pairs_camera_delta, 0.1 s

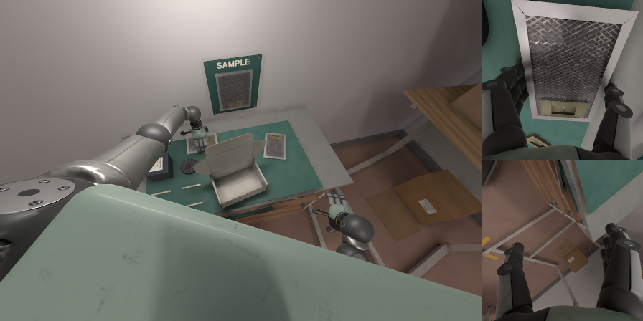R 375 215 669, 24 11 96, 18 -98 7, 126, tips 0 -75 145, 23 74 147, 0 74 147, -23 74 147. L -237 -107 986, 0 52 85, -21 -83 51, 125, tips 0 79 143, 23 -64 146, 0 -64 146, -23 -64 146. Base. Head 16 60. Camera 825, 0 -50 -86

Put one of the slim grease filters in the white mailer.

R: position x=+0 y=+0 z=+0 | L: position x=+0 y=-5 z=-9 rotation rx=-0.1 ry=+0.1 rz=+0.1 grip=-15 thumb thumb_x=+0 thumb_y=-23 thumb_z=+7 index index_x=+0 index_y=+12 index_z=+2 middle middle_x=+0 middle_y=+12 middle_z=+2 ring ring_x=+0 ring_y=+15 ring_z=+2 | base forward=+0 left=+0 turn_left=+0.0
